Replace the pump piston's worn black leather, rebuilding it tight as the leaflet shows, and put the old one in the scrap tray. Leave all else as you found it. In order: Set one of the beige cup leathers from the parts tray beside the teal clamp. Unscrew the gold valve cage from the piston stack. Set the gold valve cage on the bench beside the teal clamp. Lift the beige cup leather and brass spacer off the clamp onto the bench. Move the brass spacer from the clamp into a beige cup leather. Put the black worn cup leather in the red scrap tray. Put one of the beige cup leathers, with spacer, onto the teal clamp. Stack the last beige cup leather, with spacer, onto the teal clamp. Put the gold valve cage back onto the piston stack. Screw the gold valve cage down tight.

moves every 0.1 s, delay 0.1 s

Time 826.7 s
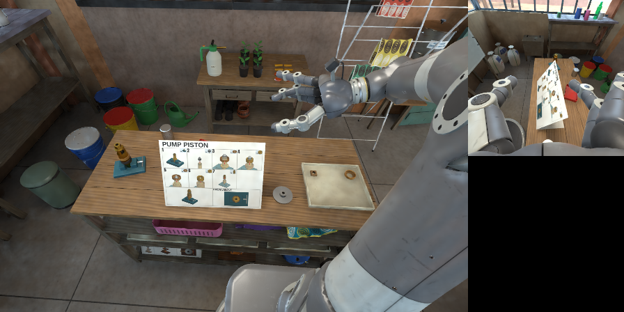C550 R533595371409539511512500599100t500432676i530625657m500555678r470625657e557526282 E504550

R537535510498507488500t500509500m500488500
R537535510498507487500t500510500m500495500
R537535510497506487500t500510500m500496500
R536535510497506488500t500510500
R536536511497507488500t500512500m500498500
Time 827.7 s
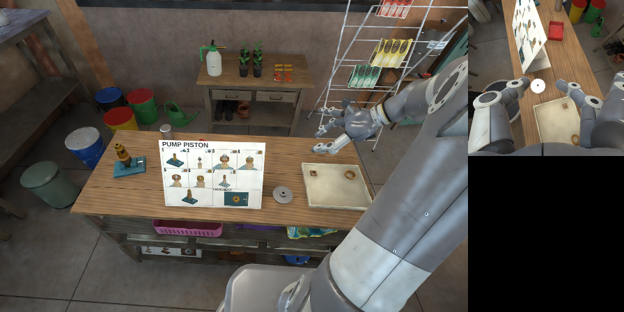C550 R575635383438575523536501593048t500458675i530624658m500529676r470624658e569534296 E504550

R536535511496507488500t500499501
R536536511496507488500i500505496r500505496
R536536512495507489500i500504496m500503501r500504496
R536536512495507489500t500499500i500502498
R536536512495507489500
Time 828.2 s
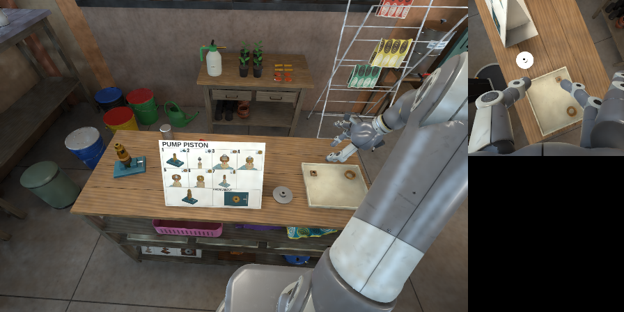C550 R596656389458588522548501588058t500459676i530623658m500539678r470623658e574542308 E504550

R535536512494507489500r500501499
R535537512494507489500
R535537513494507489500
R536537513494506489500
R536537513493506489500
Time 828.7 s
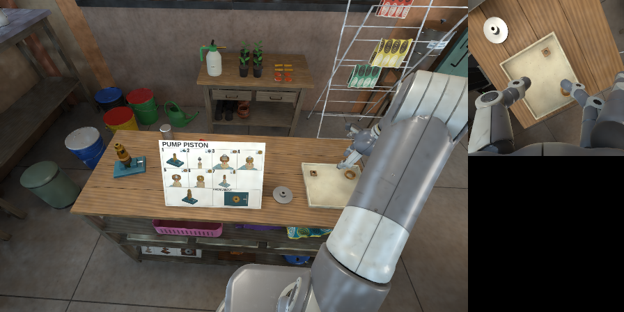C550 R617677395478597514559501581058t500458676i530624657m500539678r470625657e578555322 E504550

R536537513493507490500
R534535513494507491500
R531532511494506491500
R522524508495504493500
R512515506498502496500
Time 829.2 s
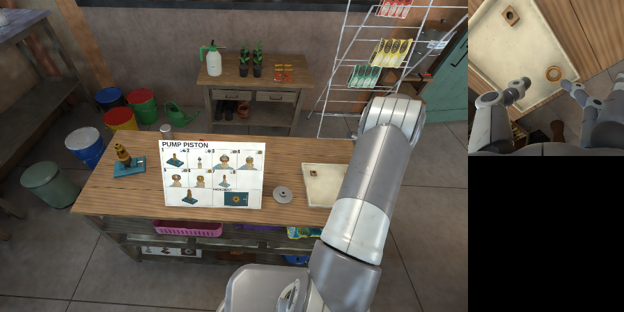C550 R637696401496600502568501573058t500458676i530624657m500539678r470625657e581578337 E504550

R506506503500501497500
hold
hold
hold
hold
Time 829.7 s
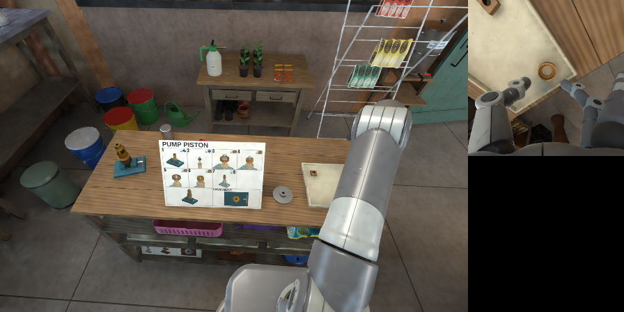C550 R641700402500600500570500571058t500458676i530624657m500539678r470625657e582583340 E504550

R500509502500505500500
R500519504500509500500
R500525503500509500500
R500524502500507500500
R500519500500504500500
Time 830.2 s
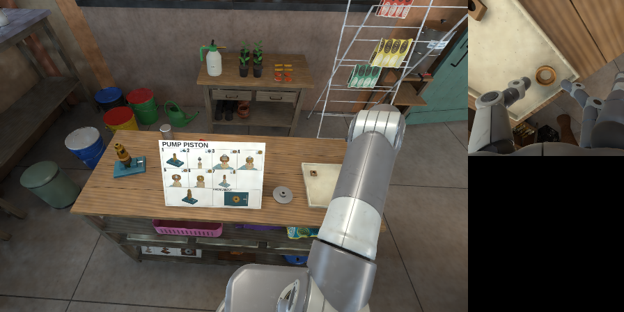C550 R641707403500600500577500564058t500458676i530624657m500539678r470625657e582588341 E504550

R500512500
R499506500
hold
hold
Rt500504500m500496500
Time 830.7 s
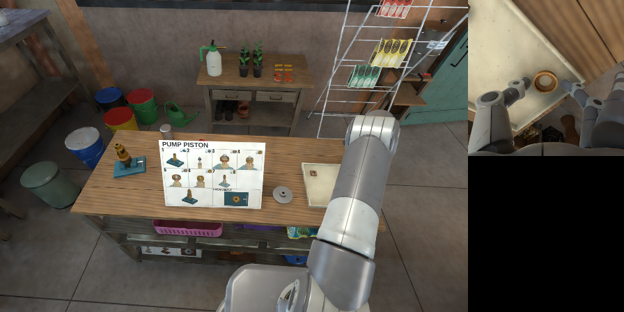C550 R641713404500600500579500561058t500458676i530624657m500540678r470625657e583592343 E504550

Rt500512500m500488500
Rm500488500
R500501500t500506499m500492498r500499501
Rt500516495i500495505m500475491r500494505
Rt500527490i500493506m500459482r500493506
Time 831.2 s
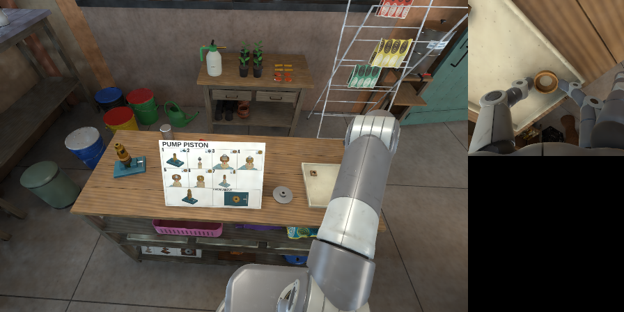C550 R641713404500600500579500561045t500464676i530624657m500533678r470624657e582592343 E504550

Rt500531488i500493506m500455479r500492506
Rt500532488i500492506m500454479r500492506
Ri500492506r500492506
Ri500492506r500492505
Rt500530489i500492505r500492505
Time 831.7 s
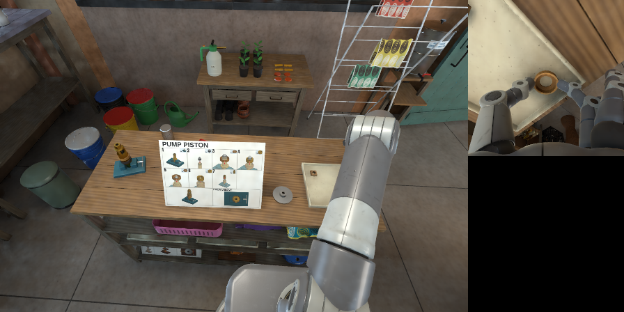C550 R641713404500600500579500561042t500466675i530612667m500532677r470612667e583593343 E504550

R500498500i500494504r500492505
R500489500501501500500i500496502r500492505
R499477500501502501500i500496502r500492504
R495463500503505503500r500492504
R489456501506509504500i500495502r500494503
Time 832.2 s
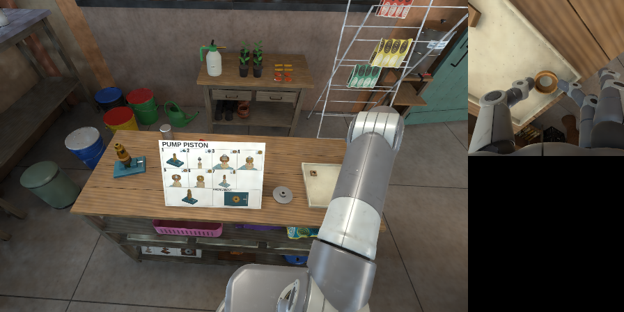C550 R641706403499600501581500559042t500466675i530603673m500532677r470599674e582589342 E504550

R479456503507511504500
R468460504507512505500i500495502
R462463506508512505500i500495502
R461464506508511504500
R461465505507511504500
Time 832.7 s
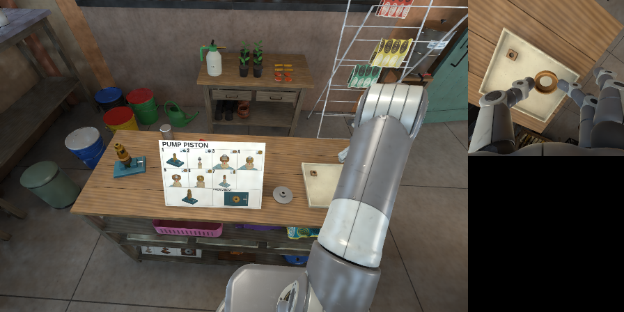C550 R625684406493598517592499540042t500466675i530596675m500532677r470595676e574566333 E504550

R461465505507511504500
R461466506508511503500
R461465506508511502500
R461465505508511502500
R461466506508511502500
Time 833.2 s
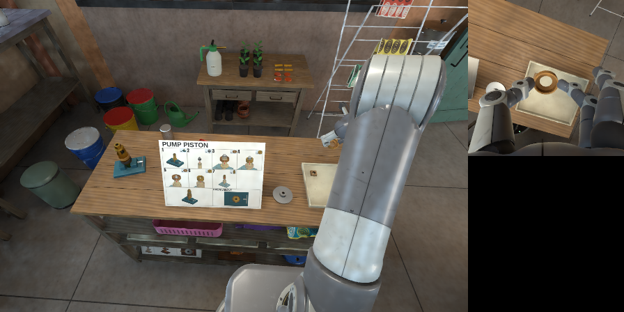C550 R603664410494594534598499519042t500466675i530595676m500532677r470595676e559547321 E504550

R461466506508512502500
R460466506508512501500
R460465506509511500500
R460466506509511500500
R463468505508510500500
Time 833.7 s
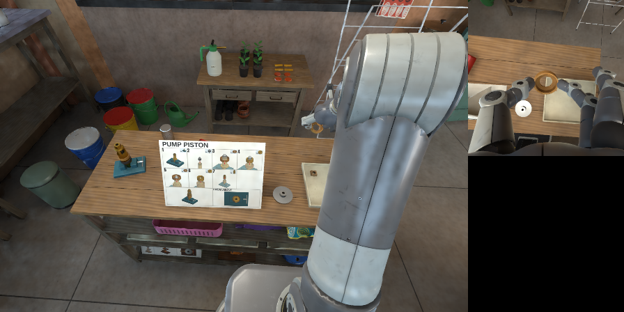C550 R582644413502587550600500496042t500466675i530595676m500532677r470595676e545533305 E504550

R466471505507509500500
R474479505505507500500
R484486504503505499500
R493494502
hold
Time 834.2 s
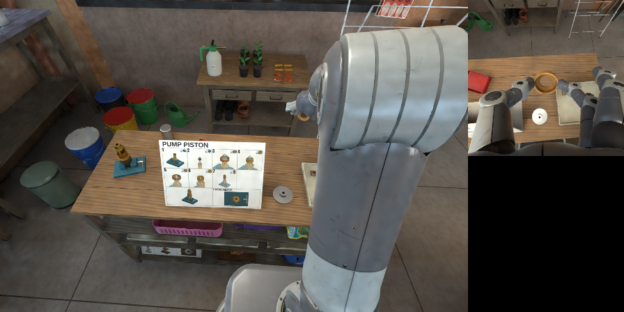C550 R568632416510581558598500482042t500466675i530595676m500532677r470595676e534529294 E504550

hold
hold
B500500503
B500500509
B500500516
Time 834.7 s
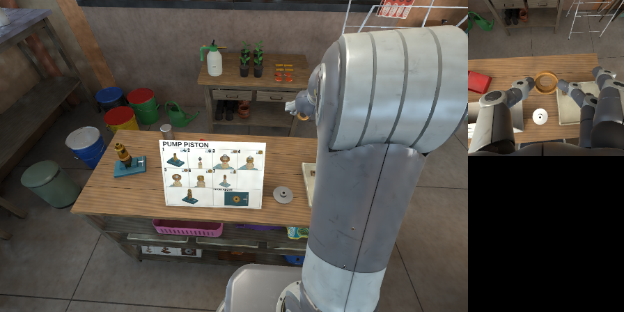C550 R567632416510581557598500482042t500466675i530595676m500532677r470595676e533529294 E504550

B500500522
R499499500 B500500529
B500500535
R499500500 B500500541
R499500500 B500500547
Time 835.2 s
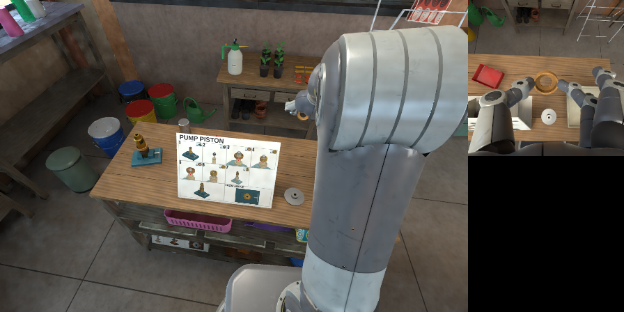C550 R567632416510581557598500483042t500466675i530595676m500532677r470595676e534528294 E504550

R499500500 B500500552
B500500557
B500500562
B500500566
R499500500501500500500 B500500570
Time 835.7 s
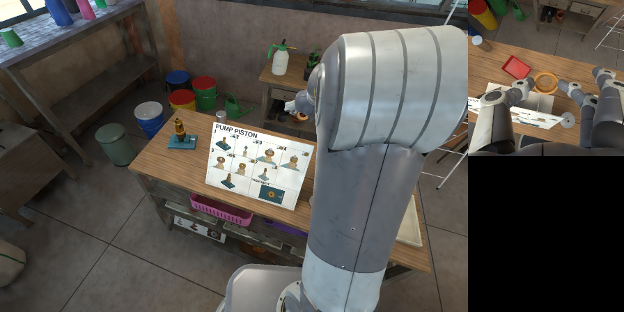C550 R567632416510581557598500483042t500466675i530595676m500532677r470595676e534529294 E504550

B500500574
B500500576
B500500578
B500500580
B500500582
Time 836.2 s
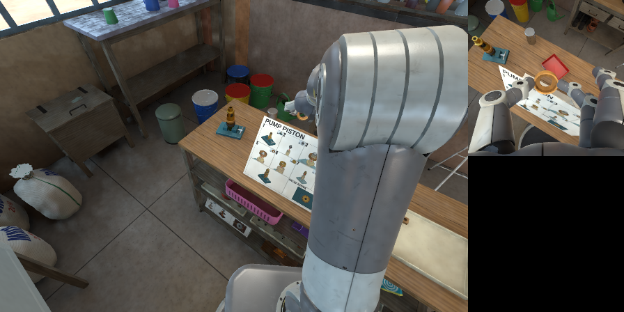C550 R567632416510581558598500483042t500466675i530595676m500532677r470595676e535528294 E504550

B500500583
B500500583
B500500582
B500500581
B500500581
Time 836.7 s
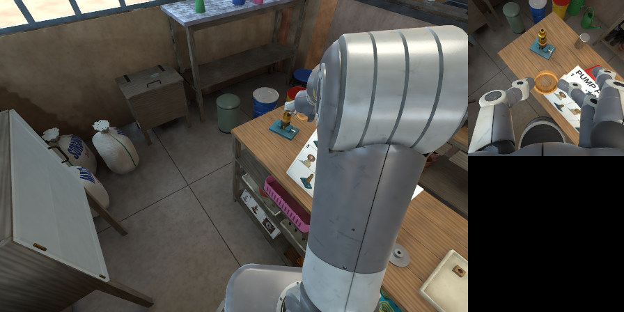C550 R567632416510581558598500482042t500466675i530595676m500532677r470595676e535528294 E504550

B500500579
B500500576
B500500573
B500500569
B500500565
